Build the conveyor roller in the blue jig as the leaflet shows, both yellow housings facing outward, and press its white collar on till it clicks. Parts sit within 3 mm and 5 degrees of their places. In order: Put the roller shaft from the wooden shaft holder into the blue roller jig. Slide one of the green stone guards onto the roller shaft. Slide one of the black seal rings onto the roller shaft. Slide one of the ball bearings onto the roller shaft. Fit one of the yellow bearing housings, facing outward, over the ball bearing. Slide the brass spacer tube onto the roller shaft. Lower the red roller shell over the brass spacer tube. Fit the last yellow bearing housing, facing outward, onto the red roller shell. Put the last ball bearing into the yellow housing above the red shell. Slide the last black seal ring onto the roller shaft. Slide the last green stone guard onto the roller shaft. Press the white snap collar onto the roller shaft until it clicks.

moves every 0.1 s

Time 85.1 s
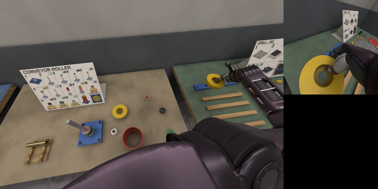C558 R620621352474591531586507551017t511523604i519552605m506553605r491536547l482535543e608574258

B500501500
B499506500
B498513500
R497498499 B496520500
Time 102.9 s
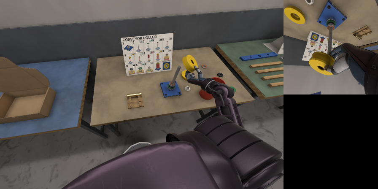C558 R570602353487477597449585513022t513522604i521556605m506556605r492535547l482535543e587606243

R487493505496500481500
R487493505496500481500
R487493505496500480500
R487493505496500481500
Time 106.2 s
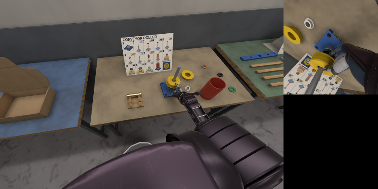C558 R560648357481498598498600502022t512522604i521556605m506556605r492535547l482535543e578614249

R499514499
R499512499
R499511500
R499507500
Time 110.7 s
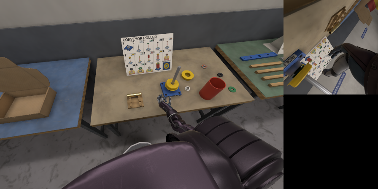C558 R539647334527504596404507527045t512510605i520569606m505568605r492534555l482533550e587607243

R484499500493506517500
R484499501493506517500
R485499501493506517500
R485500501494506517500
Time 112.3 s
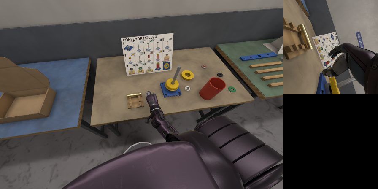C558 R515649335519570569454444569045t512510605i520569606m505568605r492534555l482533550e560621236

R479502504491506516500
R475502507490506515500e485507516
R471503510488505514500e489507527
R467505512486505513500e486507534
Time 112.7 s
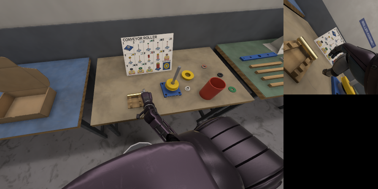C558 R504651338507583555473448581045t512510605i520569606m505568605r492534555l482533550e554624243

R464506514485504511500e484505538
R461506514485504510500e483502542
R466505512487503509500e484500537
R474503509490502507500e486499527
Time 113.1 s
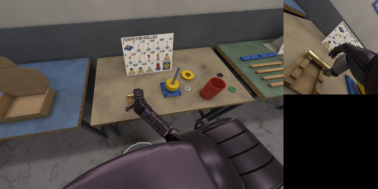C558 R490654342497593538484462591045t512510605i520569606m505568605r492534555l482533550e546626258

R484501506493501505500e492499518
R493500502e497499509
R498500500e500500503
hold
hold
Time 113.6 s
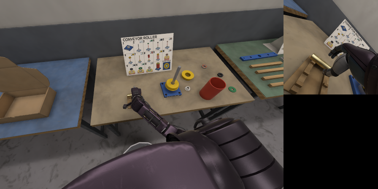C558 R487654343494594534485466593045t512510605i520569606m505568605r492534555l482533550e544625263

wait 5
R500500500
hold
R500500499
hold
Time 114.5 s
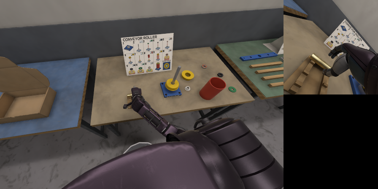C558 R487654343494594534485466593045t512510605i520569606m505568605r492534555l482533550e545625263

hold
R498508505
R497515511e498498511
R497518512e501497516
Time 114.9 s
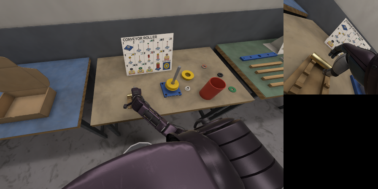C558 R486657346494594534485466593045t512510605i520569606m505568605r492534555l482533550e544625265

R498516509e500497512
R498514506500501500500e497499506
R498512504
hold
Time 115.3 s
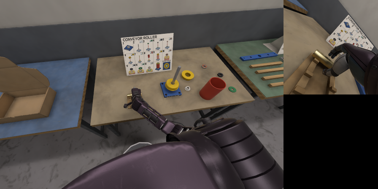C558 R486664349495594534486466593045t512510605i520569606m505568605r492534555l482533550e543624268

R499502500
hold
hold
Rt500505500i500495500m500495500
hold
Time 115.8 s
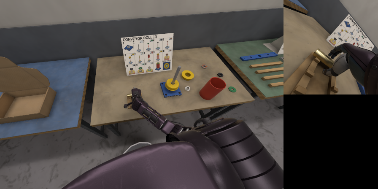C558 R486664349495594534486466593044t512511605i520568606m505568605r492534555l482533550e543624268

Rm500495500
Rt500504500i500494500m500495500
Rt500504500i500494500m500495500
Rt500504500i500494500m500495500
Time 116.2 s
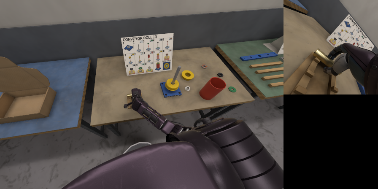C558 R486664349495594534486466593030t512517605i520560606m505560605r492534555l482533550e543624268

Rt500504500i500494500m500494500
Rt500505500i500494500m500494500
Rt500505500i500494500m500494500
Rt500505500i500499500m500499500
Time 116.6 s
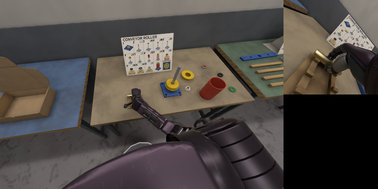C558 R486664349495594534486466593022t512521605i520556606m506556606r492534555l482533550e543624268

Rt500503499i500496499m500497499
Rt501510497i499493497m500494497r500500499l500500498
Rt502515495i499490497m499491496r500500497
Rt502516495i499490497m499490496
Rl500500498
Rr500500498
Rr500500498l501500498
Ri498490497r500500498l501500498
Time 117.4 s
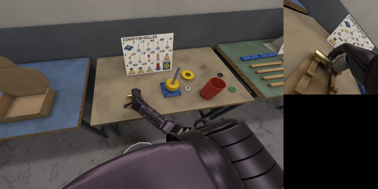C558 R486664349495594534486466593019t513523604i520555606m505555605r492534551l483533547e543624268

hold
R499498499t501515496r500500498l500500498
R499489499
R500478499
R505469500501500503500m500492497r499501498l500501499
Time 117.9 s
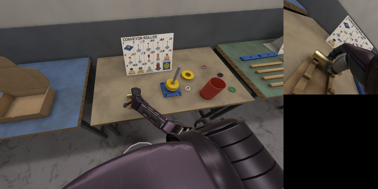C558 R486660349495594534486466593019t512522604i519554605m505554605r492534549l482533545e544624268

R511463502501501506500
R521459503501503511500
R529457504501504516500
R532457505501504519500t502517495r500501499l500501499e536491499
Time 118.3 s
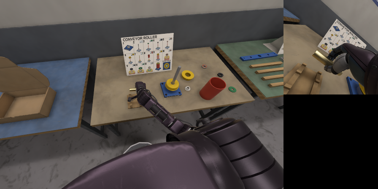C558 R494643350482592535495463593019t512522604i519554605m506554605r491535548l482534544e553623268

R532456505501504520500e536489499
R532456505501504519500e534488498
R532457505502504518500e531487497
R532457505502504519500e530487496
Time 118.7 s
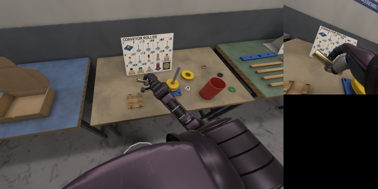C558 R507625353459583539511462592019t512522604i519554605m506554605r492535547l482535543e568618267

R531458504501504519500e527486496
R531457504501505519500e526486496
R531457505502505519500
R531458505502504519500
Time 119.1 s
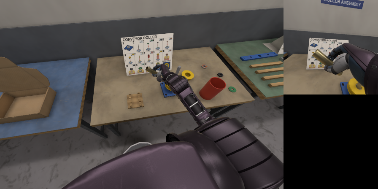C558 R520606355440567543527466590019t512522604i519554605m506554605r492535547l482535543e578612265

R531458505502504519500
R531459505501504518500
R531461505501505518500
R531468506502505519500
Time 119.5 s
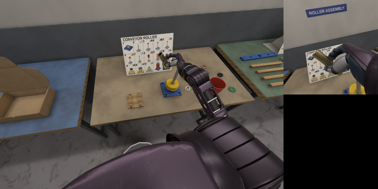C558 R533589357427548548540474588019t512522604i519554605m506554605r492535547l482535543e586607264

R530477507502505519500
R529488508502505519500
R528497509501506518500
R528507510501506518500
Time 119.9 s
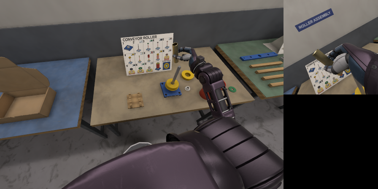C558 R544582360421528554551483584019t512522604i519554605m506554605r492535547l482535543e586607260

R528514511501507518500
R527518511501507518500
R524518510502506516500
R515520506501504510500
